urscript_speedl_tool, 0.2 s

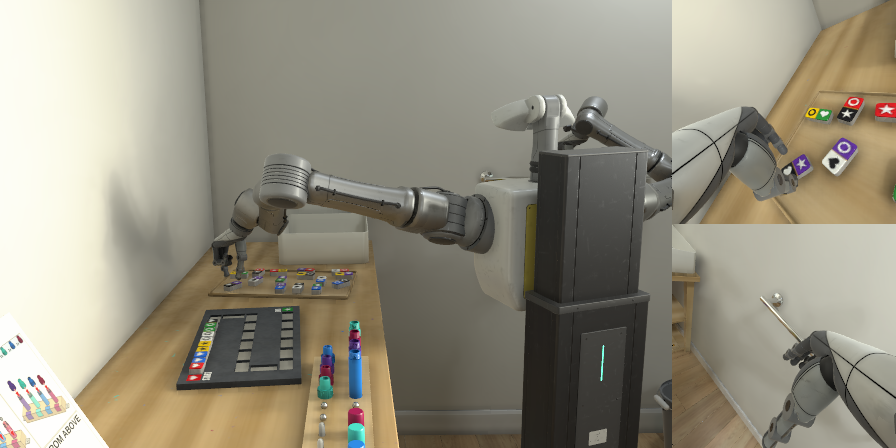R 733 288 2096, 0 100 0, -30 0 95, 104, tips 9 -10 133, 25 112 135, 7 113 135, -11 113 131. L -303 498 1751, 0 100 0, 78 0 -63, 19, tips 15 -26 134, 17 -76 135, 7 -47 80, -11 -43 71. Base. Camera 1349, 0 20 98, 100 2 0

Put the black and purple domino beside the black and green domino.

speedl(in_tool([0.000, 0.000, 0.000, 0.00, 0.00, 0.00]), a=5) # right
rq_move(0) # right
set_thumb([0.000, 0.000, 0.000]) # right
set_index([0.000, 0.000, 0.000]) # right
set_middle([0.000, 0.000, 0.000]) # right
set_ring([0.000, 0.000, 0.000]) # right
speedl(in_tool([0.001, -0.002, 0.002, 0.00, 0.00, 0.00]), a=5) # left
rq_move(208) # left
set_thumb([0.000, 0.000, 0.000]) # left
set_index([0.000, 0.000, 0.000]) # left
set_middle([0.000, 0.000, 0.000]) # left
set_ring([0.000, 0.000, 0.000]) # left
set_base([0.000, 0.000, 0.00])
